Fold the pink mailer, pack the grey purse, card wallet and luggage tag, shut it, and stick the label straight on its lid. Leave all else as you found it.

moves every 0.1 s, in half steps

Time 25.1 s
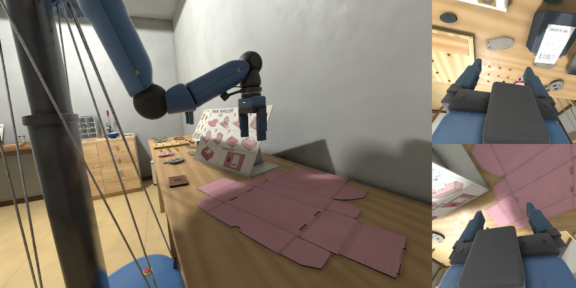C511 R530527409500600500537500407094e457493388 L452524594500600500537500407094e415482525

hold
R502502498503500494500 L501502492501500496500
R509508496507500485500 L502508480503500492500
R511510494508500481500 L502516466506500489500
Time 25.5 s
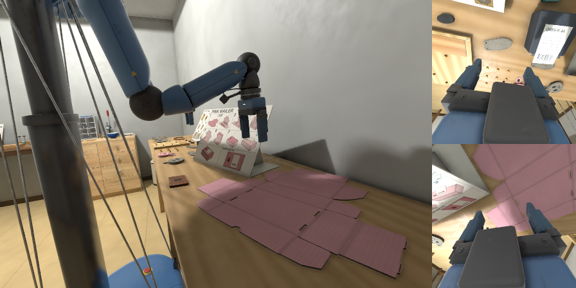C511 R531529409507600503536500407094e454494387 L452526591504600502537500407094e414484522

R512510492508500479500 L507520452507500483500
R509508494507500483500 L507520452506500481500
L505516462505500485500
L504510478503500492500
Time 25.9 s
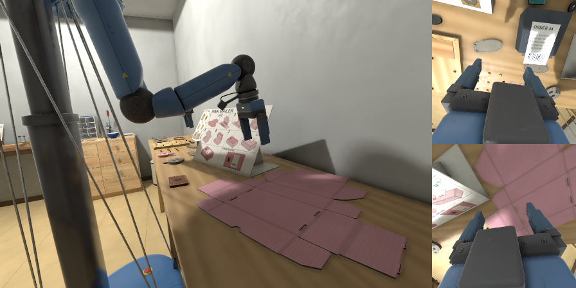C511 R532530408516598507537500407094e449495385 L453529581515599506537500407094e408490511

hold
L502502500
hold
hold
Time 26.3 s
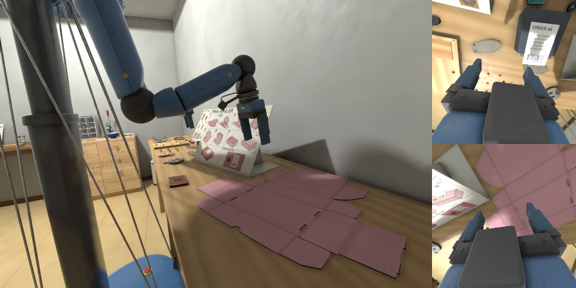C511 R533530408516598507537500407094e449495385 L454530581516599506537500407094e407491509

B500498500
B499492501
B497485502
B496478502
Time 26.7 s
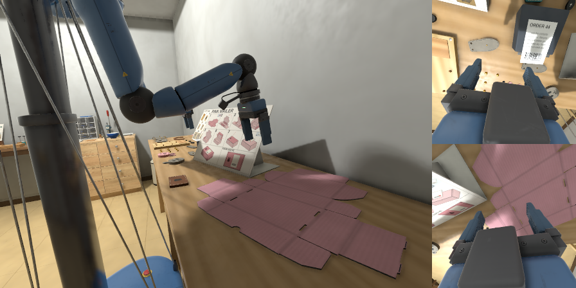C511 R533530405516598506537500407094e450495382 L454530578516599506537500407094e408491506

B495470503
B494464504
B492458504
B492454505
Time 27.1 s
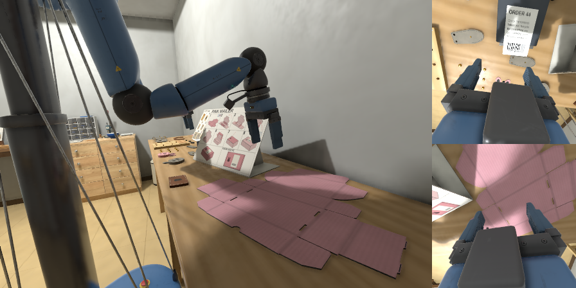C511 R537530389516598507538500407094e453495367 L456530561516599506538500407094e410491491

B492450506
B491447506
B490444506
B490443506
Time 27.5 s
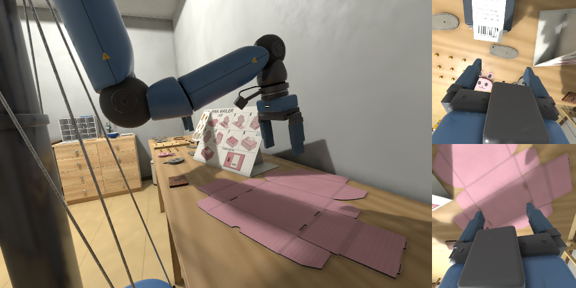C511 R543530368516598507540500408094e459495345 L458530539515599507540500408094e414491468

B491443506
B491445506
B491447505
B491450505
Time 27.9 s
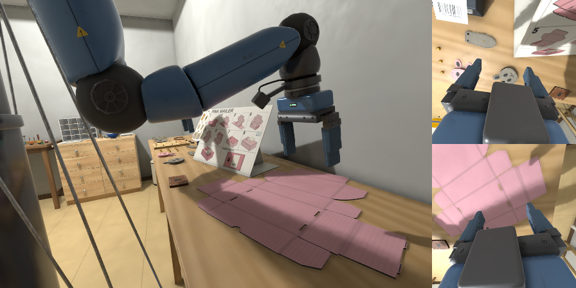C511 R549530346516598508541500409094e466495321 L461530515515599507541500409094e418491444

B492454505
B493458505
B494463504
B495470503
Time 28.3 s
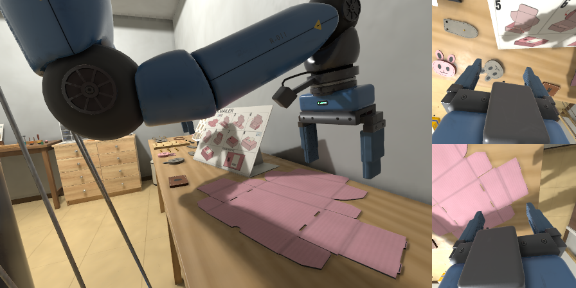C511 R554530331516598508543501409094e471495304 L464529498515599508543500409094e422491426

B496477502
B497484502
B498492501
hold
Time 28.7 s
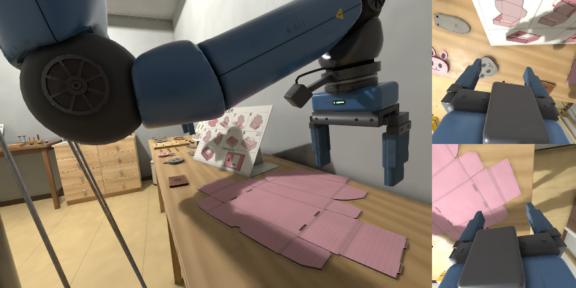C511 R555530325516598508543501410094e473495297 L465529493515599508543500410094e423491418

L497502504
hold
hold
hold
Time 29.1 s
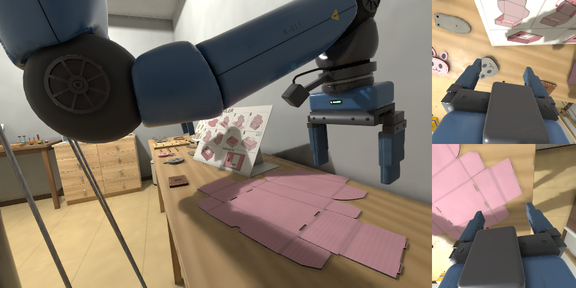C511 R555530326516598508543500410094e473495297 L464530494515599507543500410094e423491418

hold
R500498500 L500498500
Re504514501 L500498502e501514504
Re508526503 Le503524507
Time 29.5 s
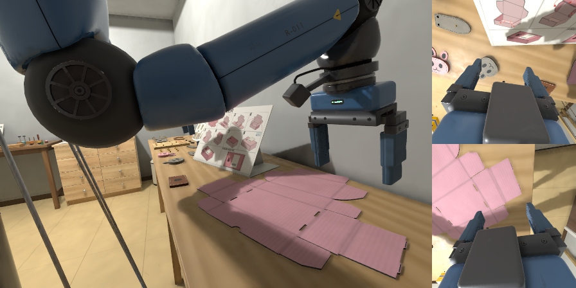C511 R555530326516598508543500410094e474496297 L464530493515599507543500410094e423492419

R500498500e509530504 Le503530507
Re511530504 Le504528509
Re511530504 Le504528509
Re509526504 L498500498e503524507
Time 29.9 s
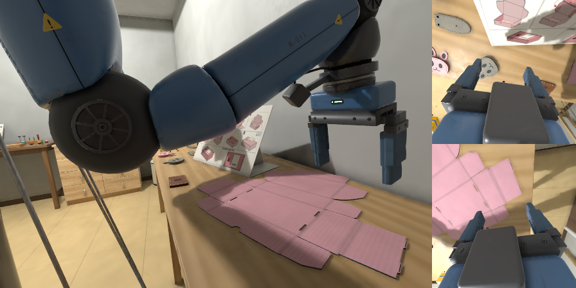C511 R555530326516598508543500410094e476503298 L464530493515599507543500410094e424498421

R500500500e508518503 Le503518505
Re504510501
hold
hold
hold
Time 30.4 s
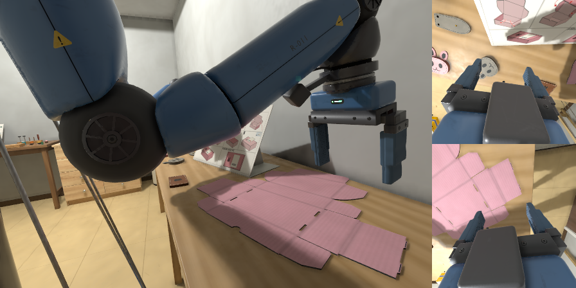C511 R555530326516598508543500410094e477505298 L464530493515599507543500410094e424501421

R512510510498494502488 L516504481500498502494
R528518525497488506464 L532510459500498502482
R546528539495484507500 L548514440497496504500
R558536549495478507460 L558516427497494504471
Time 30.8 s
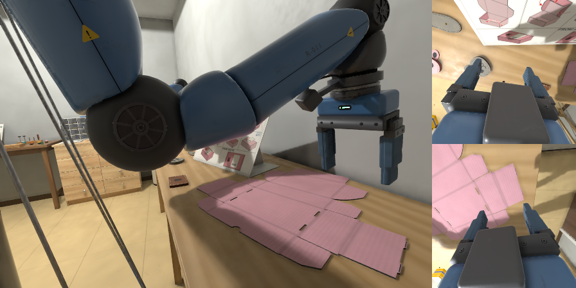C511 R561533331512599506550500413074e484503301 L470531485513599507545500411094e426502417

R563538554494476509460 L562518420497494504500
R563536554494476509460 L562520418495494503469
R563536554492476509465 L562518420495494505500
R560538552493476507469 L562518420497494506486
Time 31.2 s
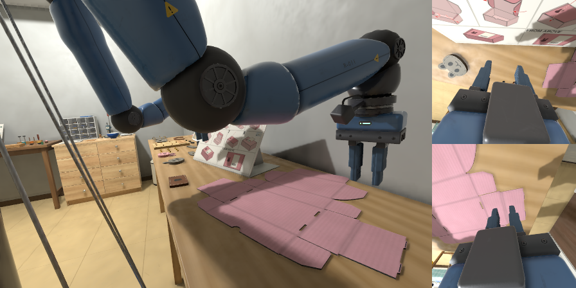C511 R575542343503600502565500424016e500494310 L484536467509599505549500413053e428504409

R547550543495480505500 L564518420497494504500
R533560529497488504500 L562518418495494503488
R516558513 L562518418495494503500
R503548505 L564516418497494504489
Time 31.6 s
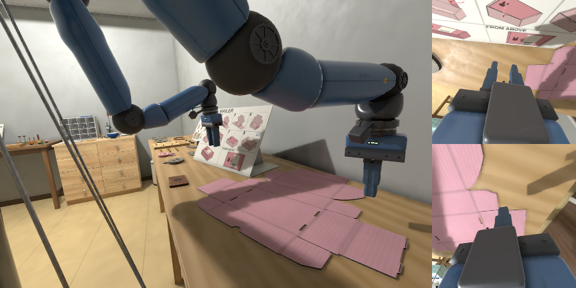C511 R583554350499600499572500431000e511484317 L498540449505600503553500415029e432504404

R500526500 L562516420497494504500
R500506500 L562516420495494503490
L562518420495494503500
R500500500500498500500 L561520422497494504494
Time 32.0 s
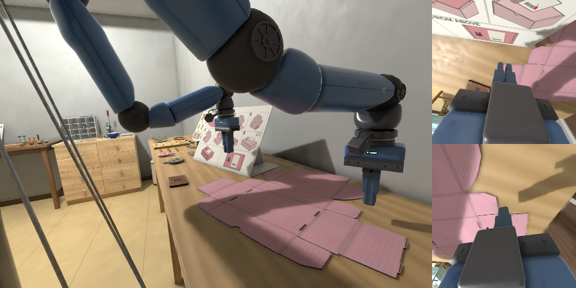C511 R583558350500600500572500431000e511484317 L512544431502600502557500418006e439502401

L551534434497496504500
L537546452498498502500
L521554473498498500500
L505550493
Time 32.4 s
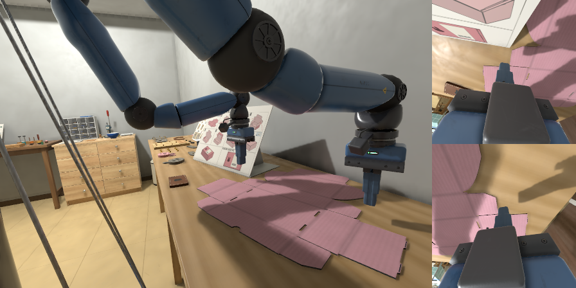C511 R583558350500600500573500431000e512484317 L521553420499600501559501419000e444501398

L498532502
hold
hold
hold
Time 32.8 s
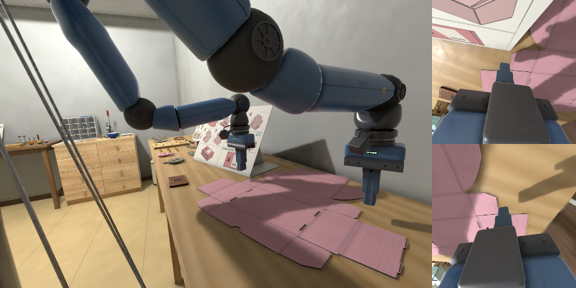C511 R583558350500600500573500431000e512484317 L521558420500600500559500420000e444501398

hold
R502518502 L502518500
R501534504 L504536501
R502540502 L504542501
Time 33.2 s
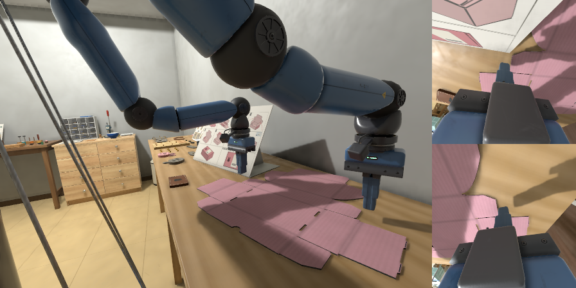C511 R583562350500600500573500431000e513482318 L521562420500600500559500420000e444501398

R502538502 L502538498
R500528500 L500528498
R498516500 L500516500
L498508500
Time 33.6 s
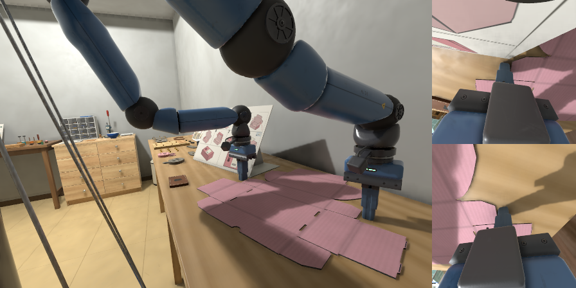C511 R583567351500600500573500431000e516479319 L521567420500600500559500419000e445500398

R498510500500502500500
L498508500498500502500
hold
hold
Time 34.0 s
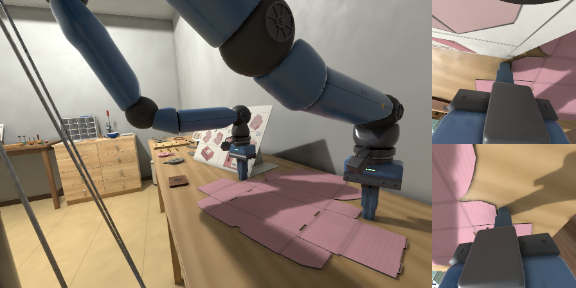C511 R583567351500600500572500431000e516479319 L521567420500600500559499419000e445500399

R493506503 L501506496
R490502508 L505504493
L508502491
L508500491500500498500
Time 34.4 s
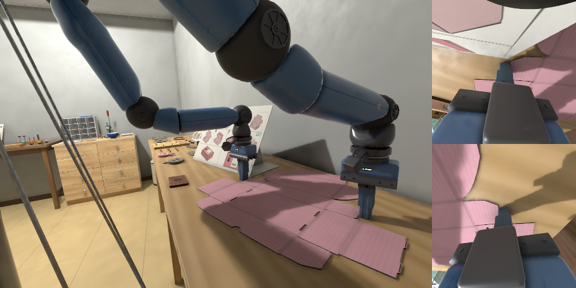C511 R582567352500600500572500431000e515480319 L522567420500600500559500420000e446500398

L506490491505500495500
L505482493510500488500
L507478493516500481500
L507480493519496475500
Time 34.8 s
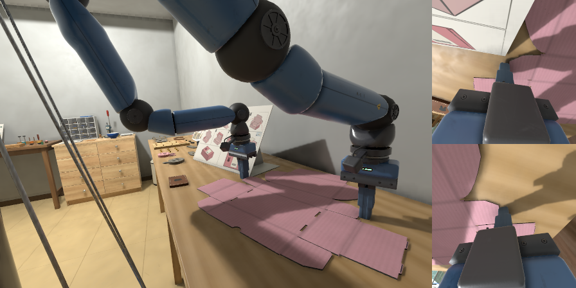C511 R582567352500600500572499431000e514480319 L523564419508599508560501420000e440502396

L508480491515488476500
L506480491508480481500
L506482491503472486500
L508482489498470489500
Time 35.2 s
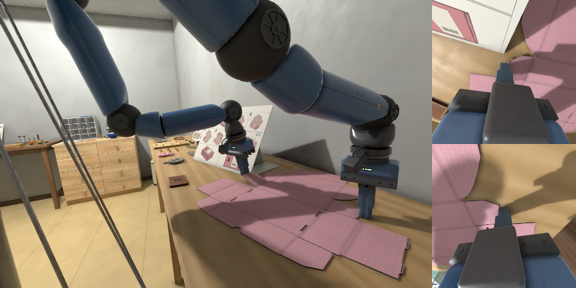C511 R582567352500600500572499431000e515480319 L523561417519597518571499430000e434505393

L520474479493482493500
L532472467491496494500
L544478457484506489500
R497502504502498502500 L550490450477512483500
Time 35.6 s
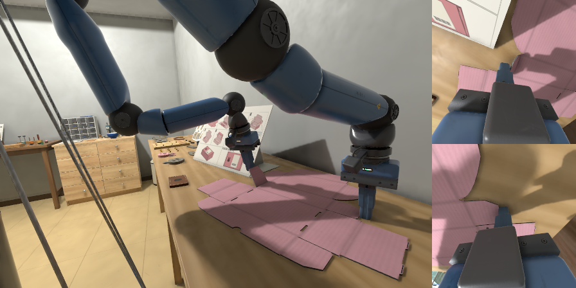C511 R582567351501600500572499430000e514480319 L529555411524596512575490434000e436504392

L550504450477516482500
L548518452481516480500
L538532458486512485500
L528538469491508492500
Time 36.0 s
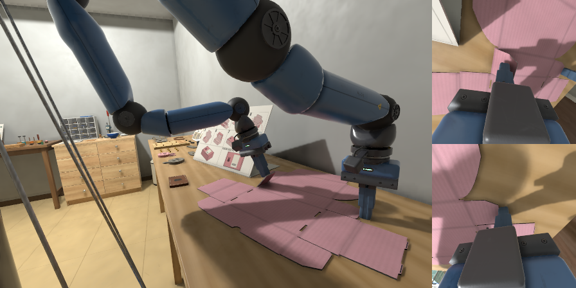C511 R582567351500600500572500431000e515480319 L539559401536593495565471430000e439503392

R495502505 L520538477494506499500
R492500509 L515532484496504501500
R492492509505500495500 L508518491
R492482509512500488500 L503508496498500500500
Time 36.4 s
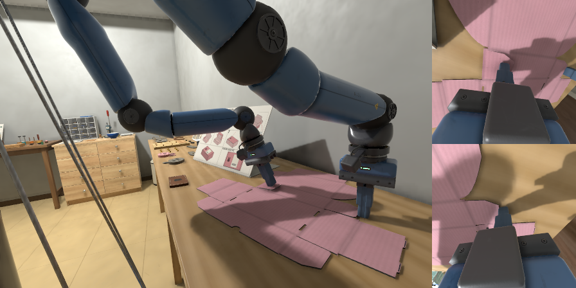C511 R582566352502600501572499431000e512483318 L542564398536593492563469429000e442502393

R490482508519502483500
R490484508522504480500
R488486508519510485500
R488486510518518493500
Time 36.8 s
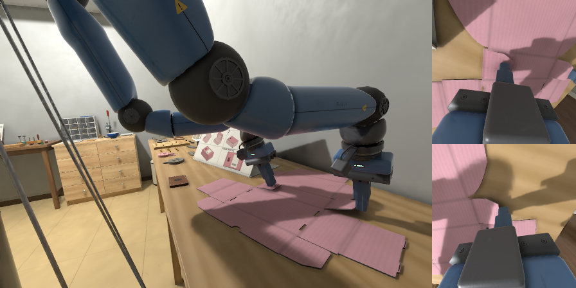C511 R581562353517598514568498427000e499494311 L542564398535593491563469429000e443502393

R488486510514526499500
R488486510512528502500
R480482521509518506500
R469478535506504509500
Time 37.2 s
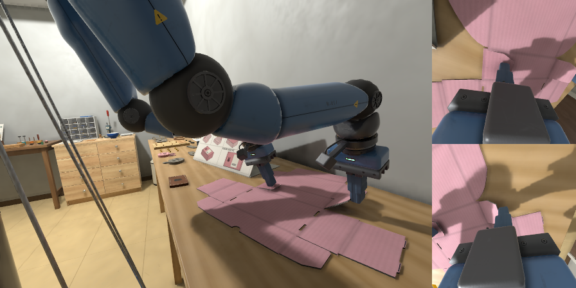C511 R579557355521596518555504416000e495497310 L542564398536593491563469429000e443502393

R461484548511494518500
R457496555518488524500
R459504556521484520500
R458518551521484516500
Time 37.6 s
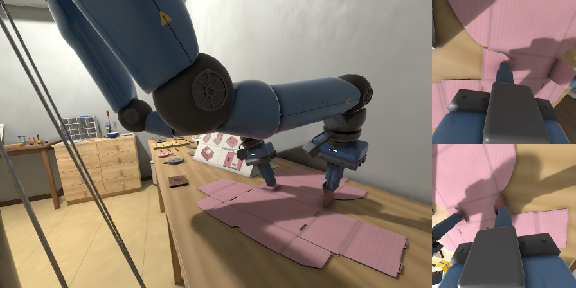C511 R569555366506595530559521422000e495496312 L542564398536593491563469429000e443502393

R464532542516488511500
R473540534511492508500
R481540525503494507500
R487534516499496506500
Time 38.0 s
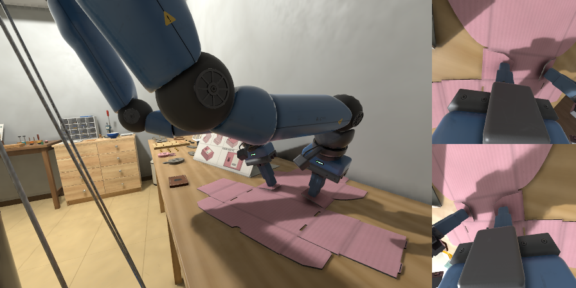C511 R563563374497593537563531429000e496496313 L542564397536593491563469429000e443502393

R495520507
R498510502
R498510502
hold
hold
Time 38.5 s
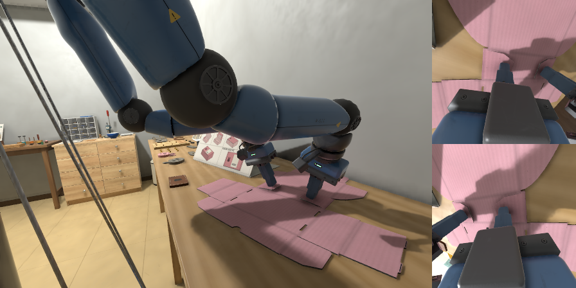C511 R562564375496593537563531429000e497495314 L542564397536593491563469429000e443502393

R500488498 L498486500
R501462494 L494462499
R502434488 L491432502
R496422477496500501500 L480420498500500502500
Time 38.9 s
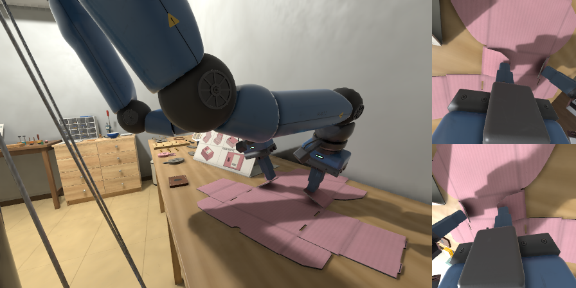C511 R563556373495593537563531429000e495496313 L542556398536593491563469429000e441503392

R478440453485498503500 L452440483497504516500
R460470432474494507500 L427472468497506528500
R454490420468492508500 L413490464498506532500
R457498415469492504500 L409498467498508532500
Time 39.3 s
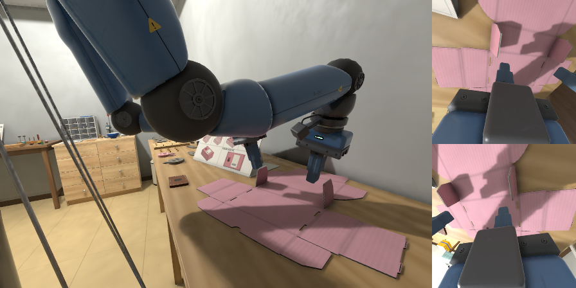C511 R556548360491597521565522427000e491499310 L527548392520597489565478427000e437504391

R466506406476494500500 L402504478504508525500
R476512400483492493500 L398510489509508516500
R480514397488492490500 L396514493512508512500
R482514399488492490500 L395516495512508510500
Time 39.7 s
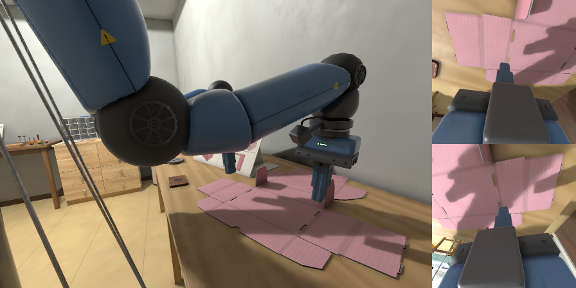C511 R550550339495600507569509428000e481504302 L506549389506600493562491422000e424507389

R485518404487492492500 L403520498510506510500
R488524412489494492500 L413524498508506510500
R490528433 L433530498505504505500
R490530453 L454532498
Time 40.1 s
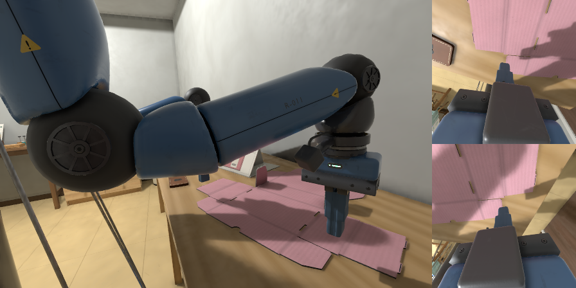C511 R547554322500600501572501431000e471507296 L488554388501600499559499419000e408508388

R494520477 L476520498
hold
hold
hold
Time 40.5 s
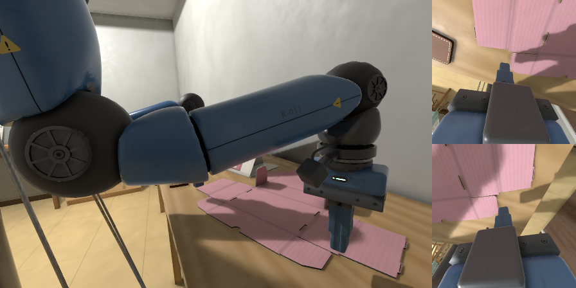C511 R546557318500600500572500431000e470507295 L484557388501600500559499419000e404508388

hold
hold
R500512498 L498514500
R500528498500498500500 L496528497502498500500
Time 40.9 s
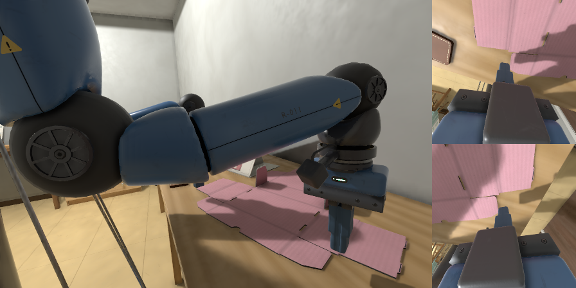C511 R546558317500600500572500431000e470507295 L484558388500600500559499419000e404508388

R500534500 L498534498
R500534502 L500534498
R498530502 L500530498
R498524502 L500524498
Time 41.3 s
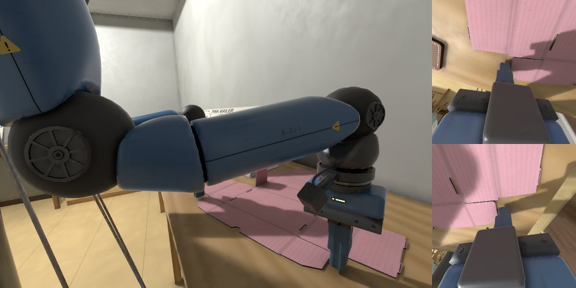C511 R546565318500600500573500431000e470507295 L484565387500600500560500420000e404508388

R495512503 L505512493
R493502507 L510502488
L508492489505500495500
L505482495510500488500
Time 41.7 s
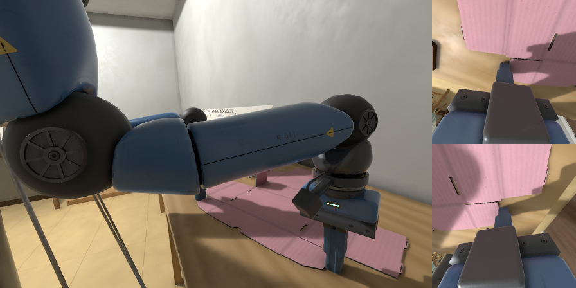C511 R545567319500600500573500432000e469507295 L485567386500600501560501420000e405508388

R498500502 L505478495516498481500
R498500502 L507478495519496475500
L505480493514488478500
L506480491508480481500
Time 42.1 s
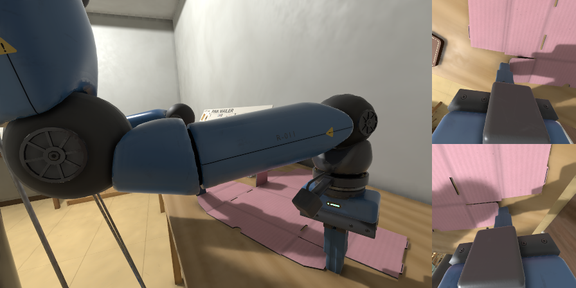C511 R545567318500600500573500431000e469507295 L486562385515598515564502423000e398508390

L505482493503472484500
L508480491498470489500
L518476481493482493500
L532472469491496494500
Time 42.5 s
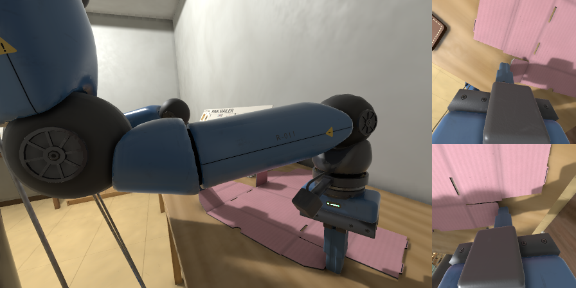C511 R545567318500600500573500431000e469507295 L487558383520596518577496436000e398508391

L544476457484506489500
L552488449477512483500
L552504451477514482500
L548518452481516480500
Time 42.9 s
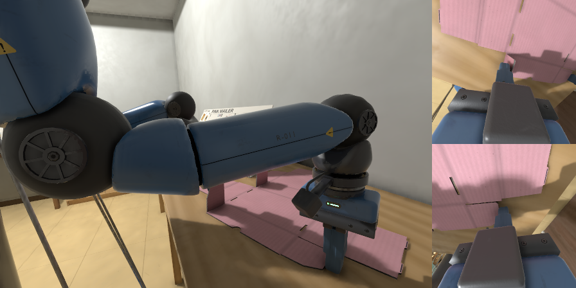C511 R545567318500600500573500431000e469507295 L497555373530595502571480432000e402508390

L538532460486514485500
R500500502 L528540469491510492500
R497500506 L520538477494504497500
R495498507500500498500 L515532484496502501500
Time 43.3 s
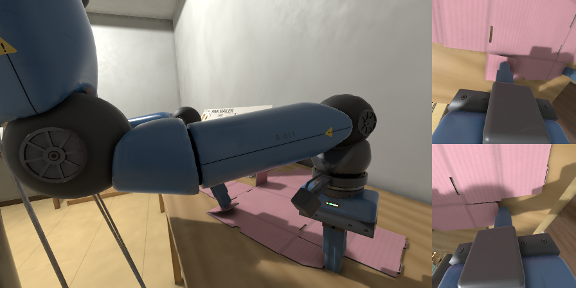C511 R545567319500600500573500431000e469507295 L504563365536593493564470429000e405508389

R493490507505500493500 L508518491
R493482507512498490500
R490482508517500485500 L503510496498500500500
R490484508522504480500
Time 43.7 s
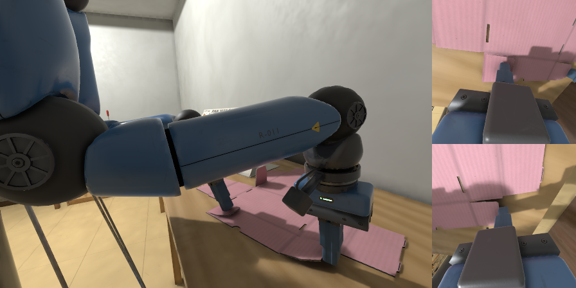C511 R544563320510599507572497431000e462508293 L505564365535593492564470429000e407508389

R488486508521510484500
R488486508518518493500
R488486508514526501500
R486486508511528504500
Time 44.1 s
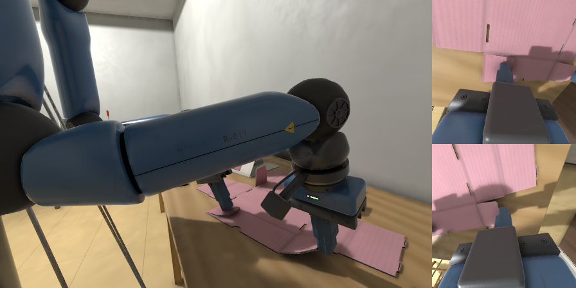C511 R543560321520597516564500423000e454508290 L505564365535593492564470429000e407508389

R478482518509518506500
R469478533506504509500
R459484545511494518500
R456494553518488524500
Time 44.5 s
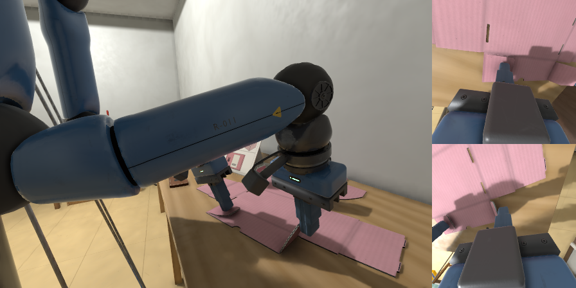C511 R537555327515596522556510418000e453508290 L505564365535593492564470429000e407508389

R458504553521484520500
R460520552521484516500
R466534542516488513500
R472540531509490508500
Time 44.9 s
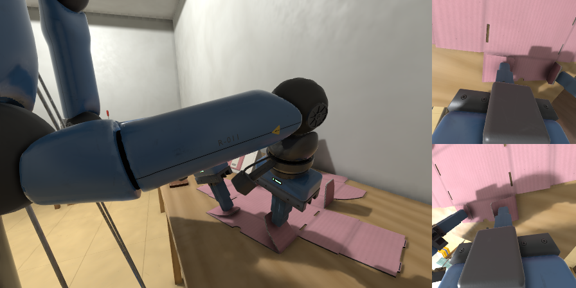C511 R528558338500593536562528427000e453508290 L505564365536593492564469429000e407508389

R480540523503494507500
R487534516499498506500
R497518508
R497510504
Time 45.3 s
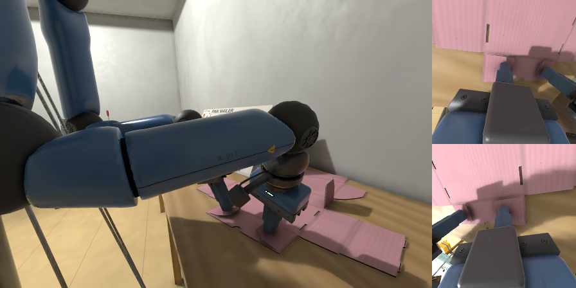C511 R525564341496593536564530429000e454508290 L505564365536593492564469429000e407508389

hold
hold
R500486500 L500490498
R503458496 L498466500
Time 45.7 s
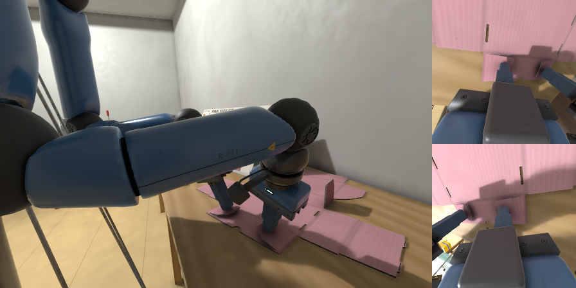C511 R525562341496593536563530429000e454508290 L505562364535593492564470429000e406508389

R510430492500498500500 L497436504
R510418488498494500500 L499424504498500500500
R510438490494484501500 L528448501492502499500
R514468492487474502500 L564482498486504497500
